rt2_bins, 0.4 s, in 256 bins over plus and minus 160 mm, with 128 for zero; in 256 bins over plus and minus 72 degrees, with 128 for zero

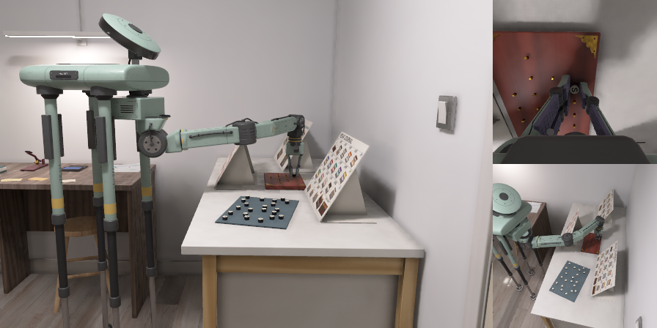R 712 474 41, 1 1 -100, 97 25 1, 16. Base. Camera 1022 -1515 462, -26 95 -19, 96 27 1

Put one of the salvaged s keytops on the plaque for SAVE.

0 128 128 134 128 129 128 188 128 128 128
